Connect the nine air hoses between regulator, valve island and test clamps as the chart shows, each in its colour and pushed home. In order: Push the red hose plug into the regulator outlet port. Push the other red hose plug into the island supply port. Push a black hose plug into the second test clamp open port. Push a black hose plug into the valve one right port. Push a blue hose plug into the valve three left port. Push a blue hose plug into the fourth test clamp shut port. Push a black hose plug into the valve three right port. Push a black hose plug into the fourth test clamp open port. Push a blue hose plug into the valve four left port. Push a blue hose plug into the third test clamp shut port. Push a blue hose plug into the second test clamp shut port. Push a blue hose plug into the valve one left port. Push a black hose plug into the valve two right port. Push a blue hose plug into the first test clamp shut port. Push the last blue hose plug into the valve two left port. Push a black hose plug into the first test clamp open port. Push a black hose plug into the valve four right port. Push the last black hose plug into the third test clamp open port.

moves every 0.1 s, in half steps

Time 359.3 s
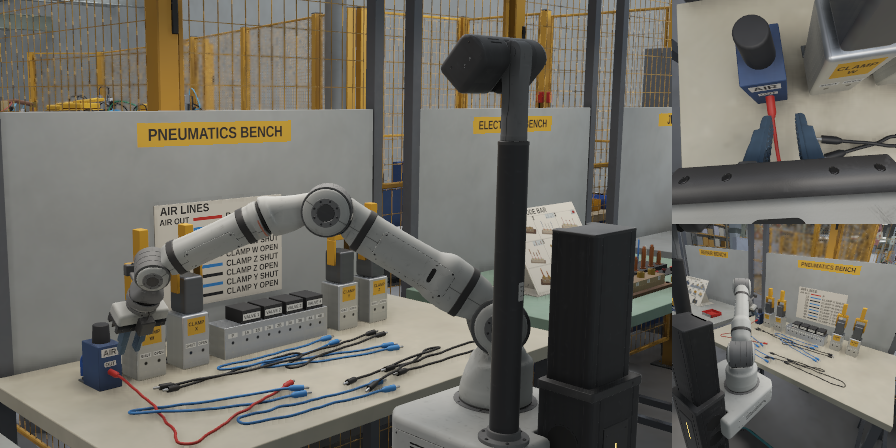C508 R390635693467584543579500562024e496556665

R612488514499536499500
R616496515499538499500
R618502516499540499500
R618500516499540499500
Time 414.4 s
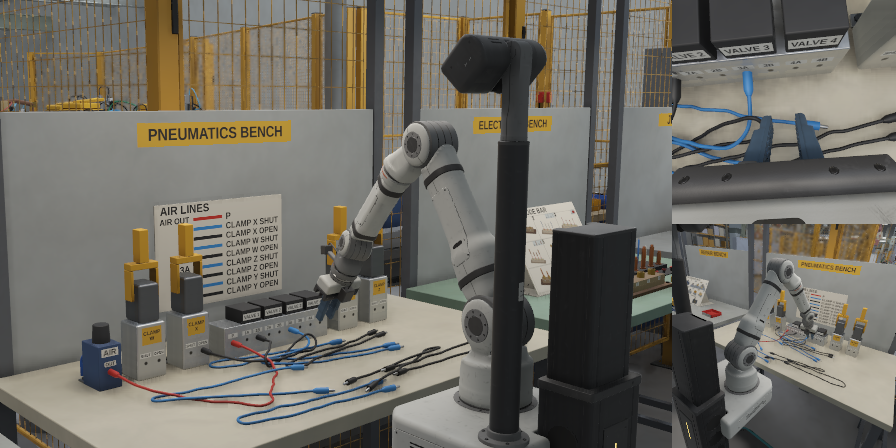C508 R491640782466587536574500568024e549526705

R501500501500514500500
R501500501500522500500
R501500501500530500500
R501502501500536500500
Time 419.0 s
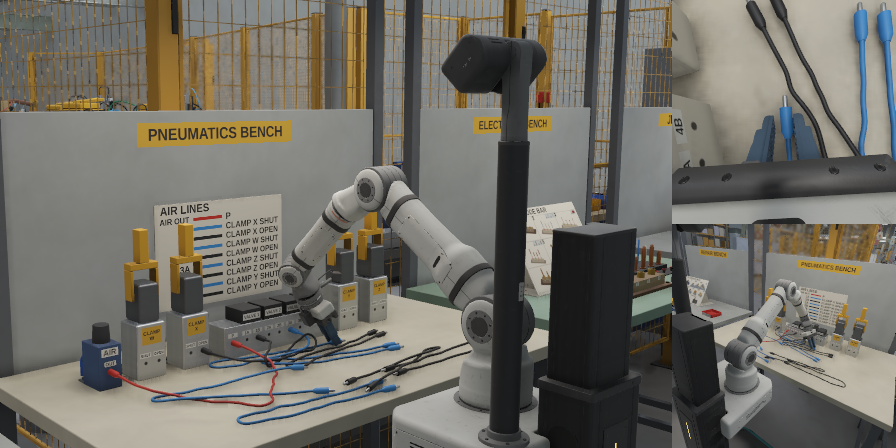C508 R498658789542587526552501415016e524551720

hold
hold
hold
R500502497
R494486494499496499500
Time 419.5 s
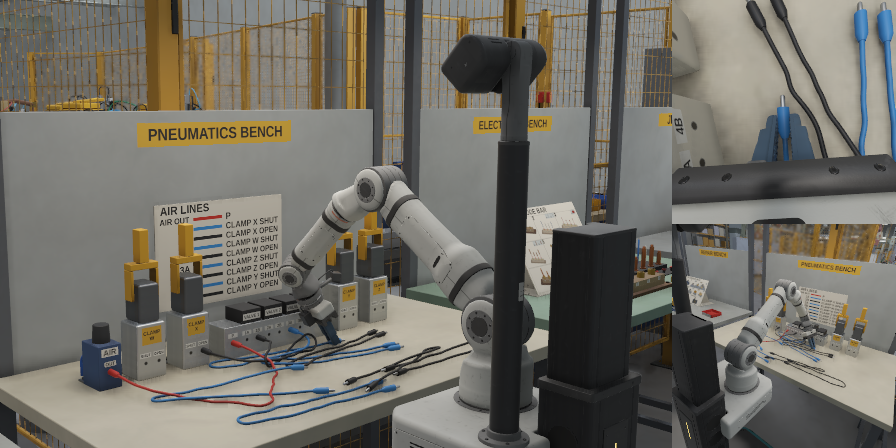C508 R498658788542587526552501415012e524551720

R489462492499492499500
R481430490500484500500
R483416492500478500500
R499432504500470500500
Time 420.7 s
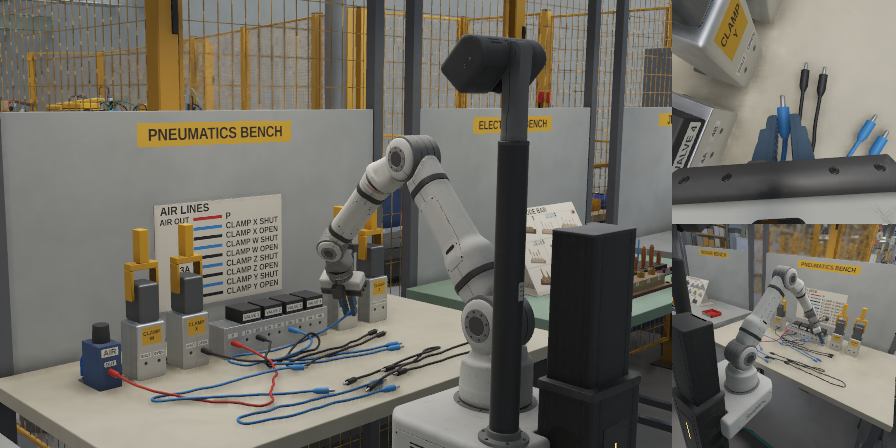C508 R509641800517586547594500465012e542533713

R542500535501462499500
R542498535501460499500
R543500536500460500500
R544500535500462500500
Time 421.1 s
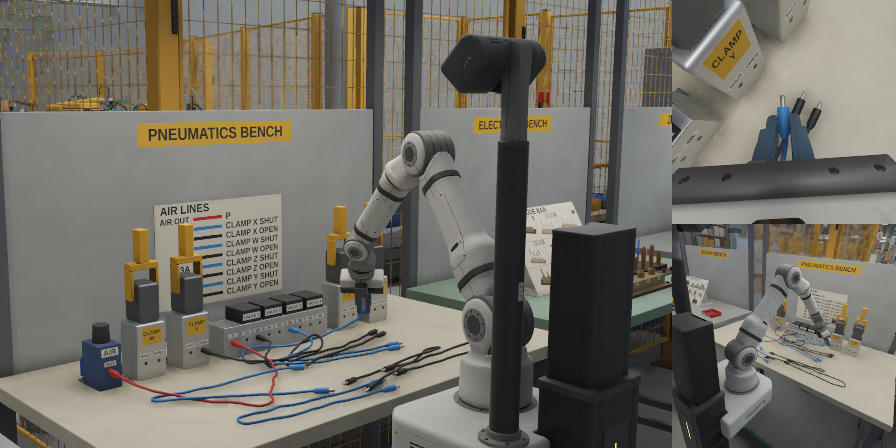C508 R518642807504586551600500493012e550531715

R542500535501462501500
R539500532501464501500
R537498530500466500500
R533498526501470499500
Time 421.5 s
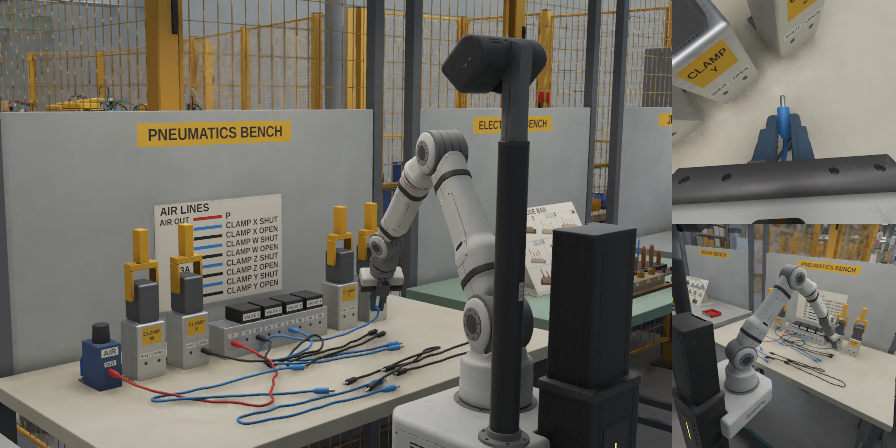C508 R526642814490586550598500518012e558531719

R527498524501474499500
R523500519501478499500
R522500518500480500500
R526502519500476500500
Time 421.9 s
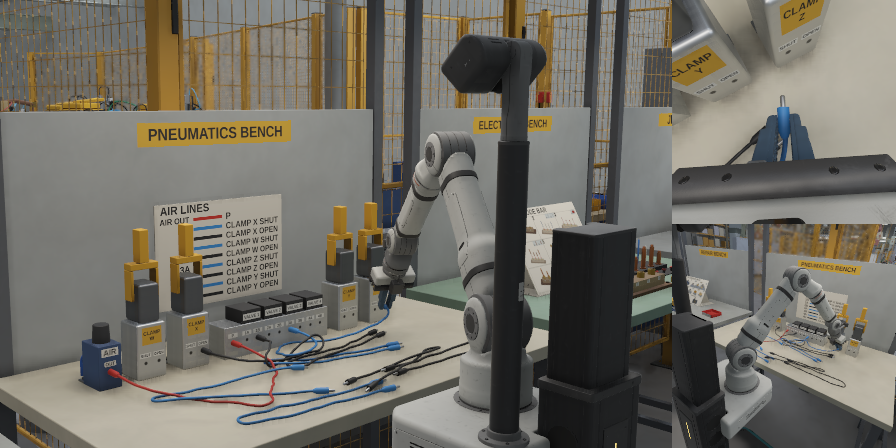C508 R532642818483586548594500534012e562532721

R534500525500468500500
R537504533500462500500
R532508536500462500500
R512522539501466501500
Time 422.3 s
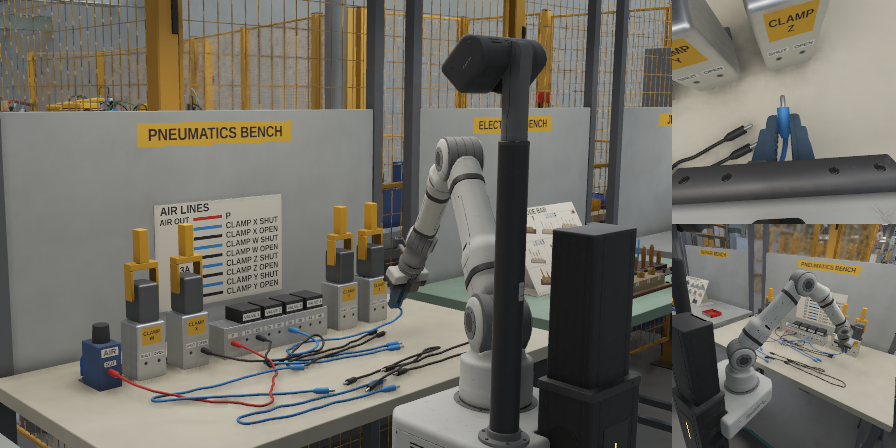C508 R538643825471586543583500556012e568536727

R491538541501472501500
R475544537500480500500
R474532530501490499500
R481514520503496500500
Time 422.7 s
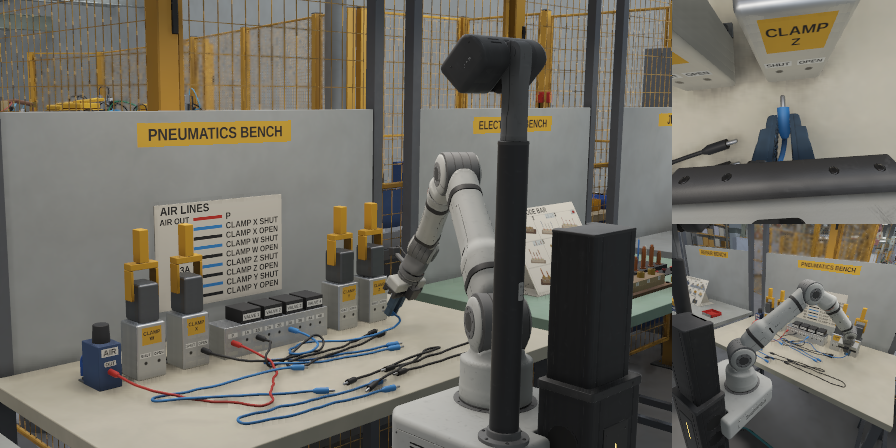C508 R535650832465586538574500568012e568545736

hold
R499502501500498500500
hold
R500498500
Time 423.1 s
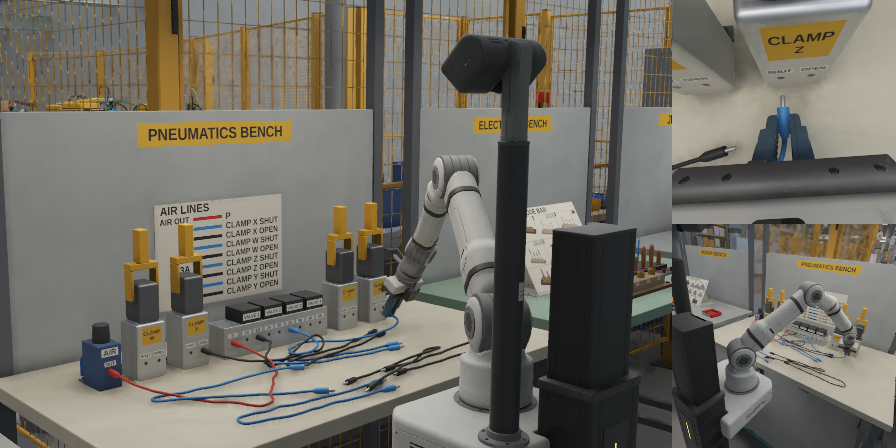C508 R534651834464585538573500569012e567546737

hold
R496496504
R489496512499500499500
R486496517
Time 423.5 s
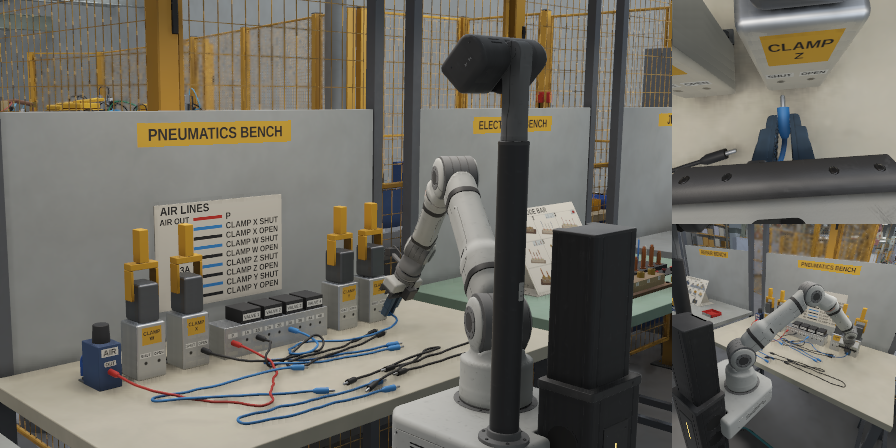C508 R533650835465586538573500568012e567547738

R485496519497498500500
R486496517
R486498514
R490498510
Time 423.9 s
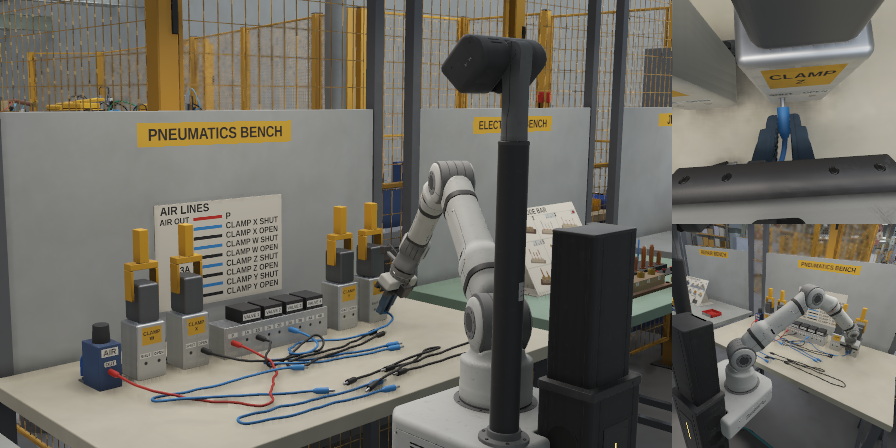C508 R530650838465586536572501569012e565549740

hold
hold
hold
hold
R494498509
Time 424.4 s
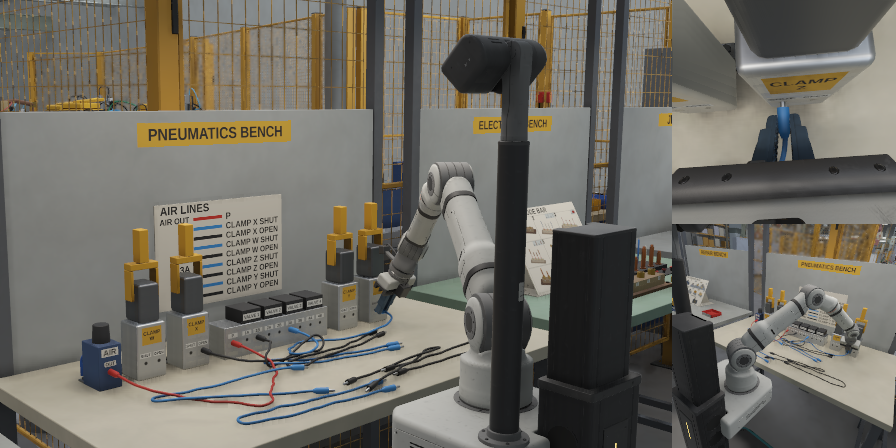C508 R529650838465586536572501569012e565550740

R489498514
R485498519
R482498522
R482500522
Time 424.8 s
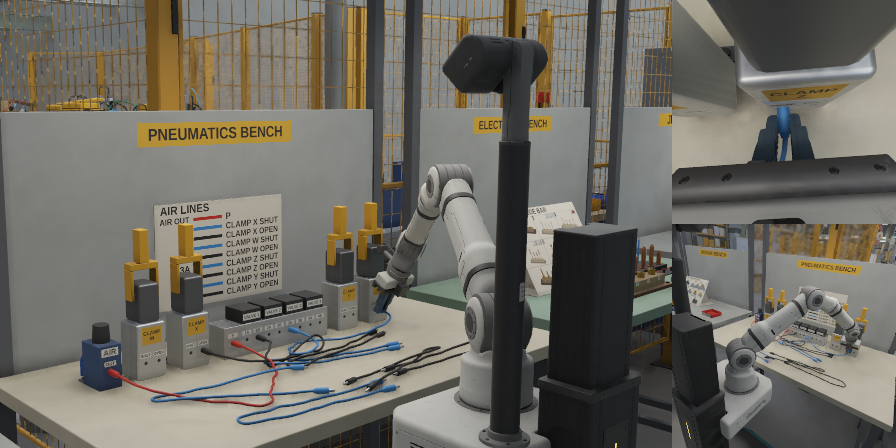C508 R528650840465587535572501569013e564552741

hold
hold
R494498506
R501498499
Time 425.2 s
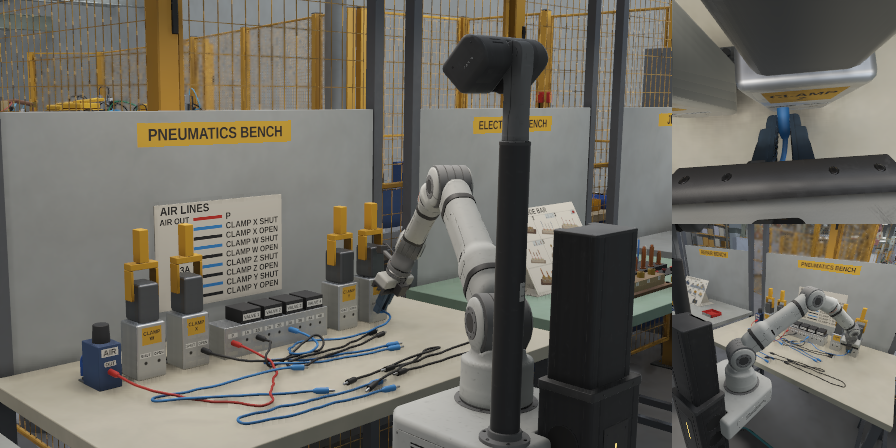C508 R528650840465587535572501569012e564552741

R503498497
hold
hold
R503498497500500500512
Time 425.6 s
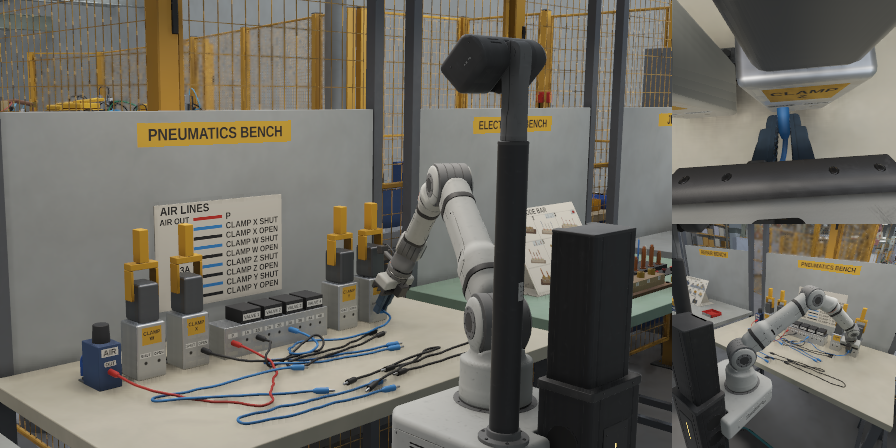C508 R528650840465586536572501569012e565551740

hold
hold
hold
R501490499
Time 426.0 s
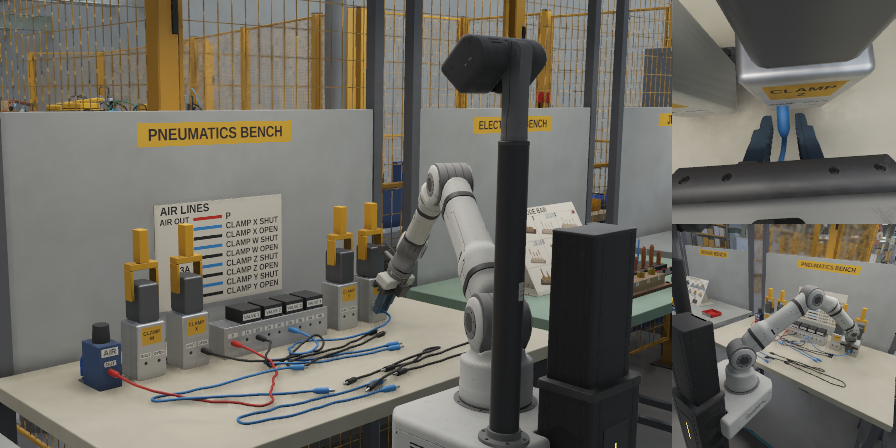C508 R528650839465586536572501569024e565551740

R506468494
R511444486500502500500
R517422477500508500500
R512430470500516500500
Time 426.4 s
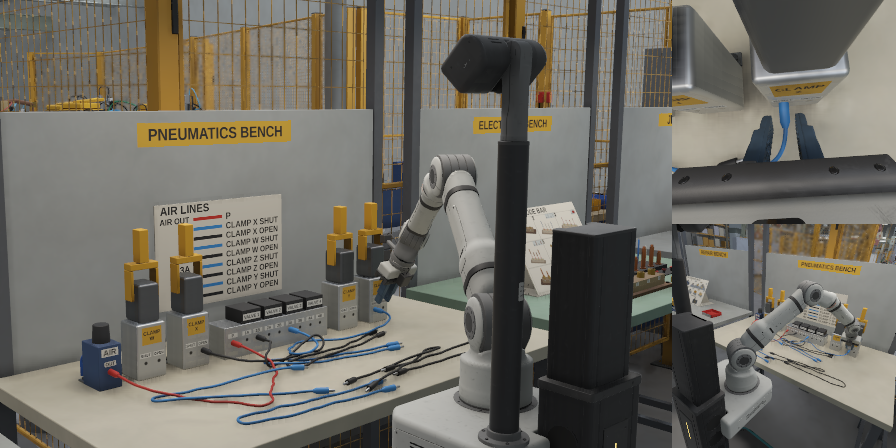C508 R530639837465586537574500567024e566544735

R504462465500528500500
R495496465500536500500
R492508468500540500500
R494508466499540499500
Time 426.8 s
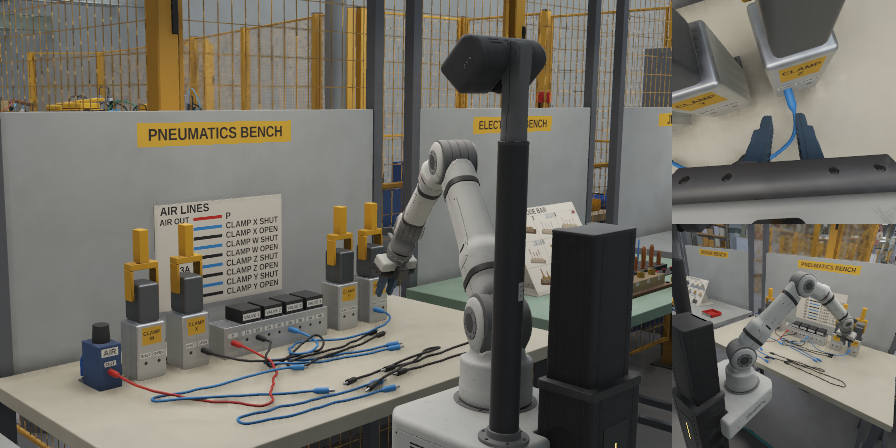C508 R530635830475586545588501548024e564536727

R494508466499540499500
R492508465500540500500
R494508466500540500500
R494508463500540500500
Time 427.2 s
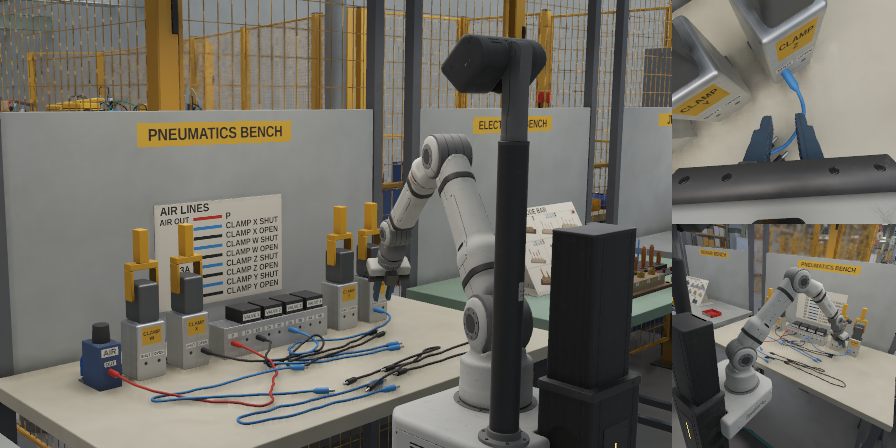C508 R529637822489586549598500521024e560533722

R495508465500540500500
R495508465500540500500
R495510465499540499500
R494510466500540500500
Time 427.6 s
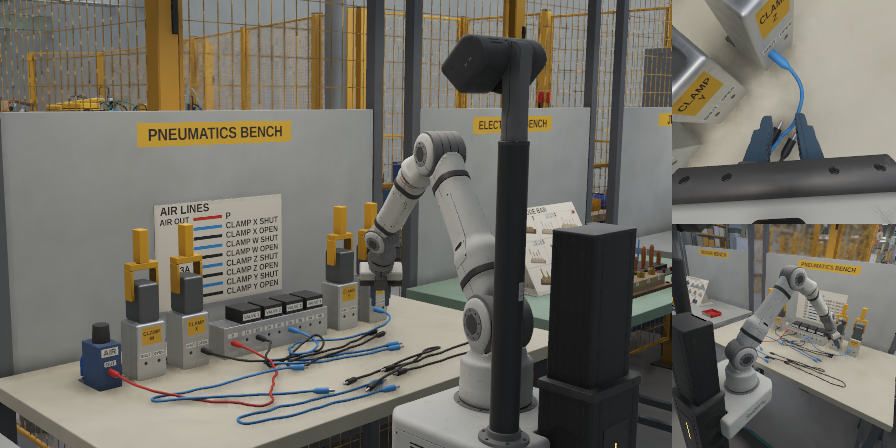C508 R528639815503586550600500493024e555532718

R494510466500540500500
R495508465500540500500
R494508463500540500500
R494508466500540500500
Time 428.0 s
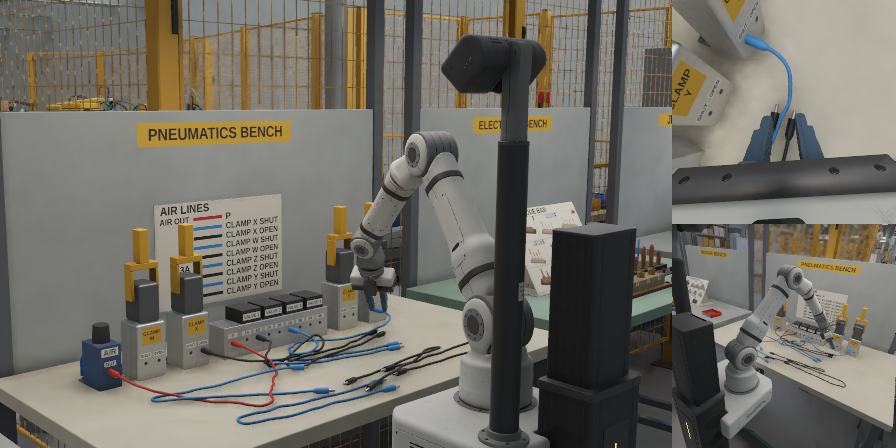C508 R527641808517586548594500465024e551532716

R494508469499536499500
R497506475499528499500
R497504480500520500500
R498502487499514501500
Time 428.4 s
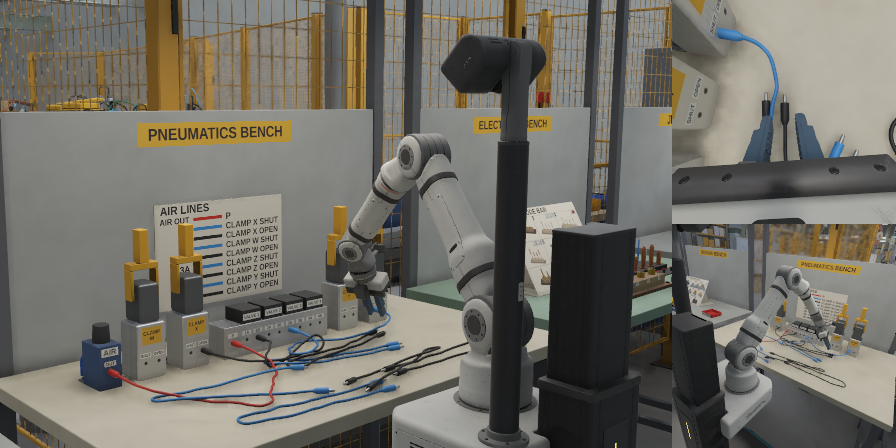C508 R526642802527586543584500446024e547533716

hold
hold
hold
R504514507
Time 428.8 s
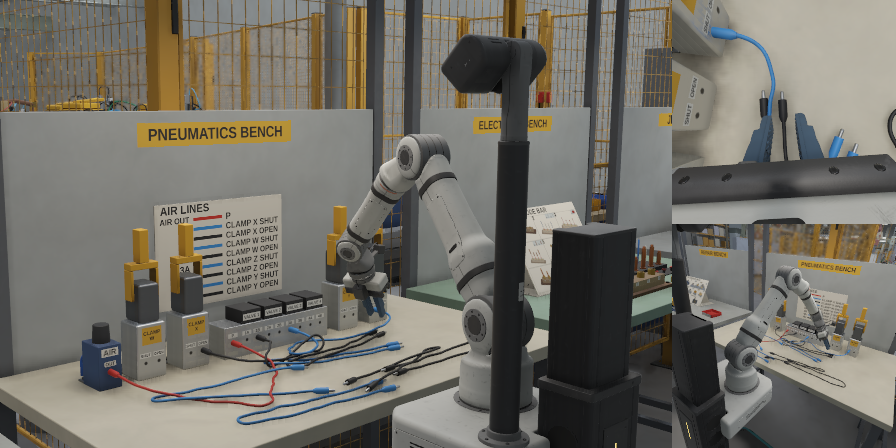C508 R526643802528587541583500444024e547533716

R510530513500502500500
R514548520
R514556520501502501500
R512554514501502501500
